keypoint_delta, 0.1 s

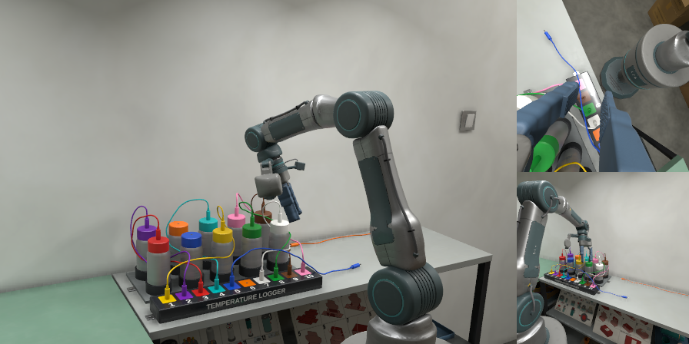R 116 458 1450, 40 91 -15, -20 -8 -98, 39. Base. Camera 691, 1 22 98, 100 -3 0

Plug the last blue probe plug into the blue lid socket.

R538511518528482523551483520 B500500500
